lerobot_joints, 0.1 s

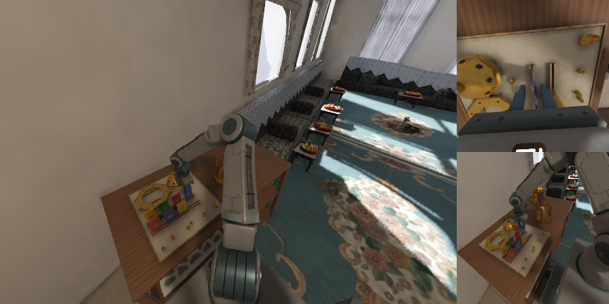R joints -129 -53 -127 108 -55 50 121, 542 -84 108, 0 0 -100, -100 0 0, 30. Torso joints 533. Base. Camera -13 121 796, 58 -54 -61, -68 -74 1
{"j1.pos": -129.2, "j2.pos": -52.9, "j3.pos": -126.8, "j4.pos": 107.7, "j5.pos": -54.7, "j6.pos": 49.6, "j7.pos": 120.6, "grip.pos": 27, "t1.pos": 532.5, "forward.pos": 0.0, "left.pos": 0.0, "turn_left.pos": 0.0}

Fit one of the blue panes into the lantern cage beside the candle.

{"j1.pos": -129.3, "j2.pos": -53.0, "j3.pos": -127.0, "j4.pos": 107.7, "j5.pos": -55.0, "j6.pos": 49.4, "j7.pos": 120.7, "grip.pos": 27, "t1.pos": 532.5, "forward.pos": 0.0, "left.pos": 0.0, "turn_left.pos": 0.0}
